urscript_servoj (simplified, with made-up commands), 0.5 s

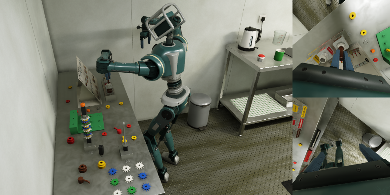R joints 129 59 -102 121 -62 98 -118, 345 -233 353, 0 0 -100, 0 -100 0, 110. L joints 100 41 -104 102 -84 82 58, 462 172 192, 0 1 -100, 3 100 1, 12. Torso joints 427. Base. Camera -648 1525 1157, 41 -72 -56, -87 -49 0
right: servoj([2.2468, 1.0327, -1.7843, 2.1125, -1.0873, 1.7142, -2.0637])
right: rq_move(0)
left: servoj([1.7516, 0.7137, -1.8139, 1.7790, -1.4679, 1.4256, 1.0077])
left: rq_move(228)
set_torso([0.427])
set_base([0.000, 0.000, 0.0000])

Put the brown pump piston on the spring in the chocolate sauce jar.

right: servoj([2.2464, 1.0314, -1.7843, 2.1107, -1.0871, 1.7145, -2.0642])
left: servoj([1.7250, 0.7126, -1.8269, 1.7770, -1.4934, 1.4004, 1.0093])
left: rq_move(254)
